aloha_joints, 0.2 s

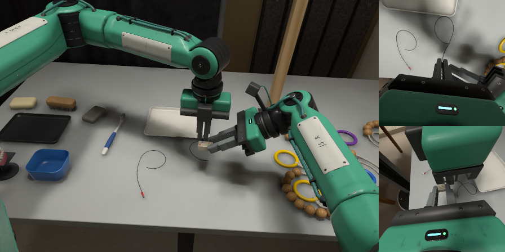R joints 82 11 -87 65 -42 82 -87, 575 103 110, -60 57 -56, 69 72 -1, 19. L joints 95 37 -92 103 95 -88 112, 571 140 110, -1 -3 -100, 72 -69 1, 4. Torso joints 557. Camera 205 -252 572, 49 60 -63, 79 -61 4
[1.653, 0.647, -1.614, 1.803, 1.655, -1.540, 1.960, 0.03, 1.436, 0.189, -1.519, 1.141, -0.736, 1.436, -1.511, 0.18, 0.557]

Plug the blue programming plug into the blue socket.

[1.649, 0.651, -1.610, 1.797, 1.663, -1.538, 1.947, 0.00, 1.436, 0.192, -1.517, 1.146, -0.739, 1.419, -1.506, 0.00, 0.557]
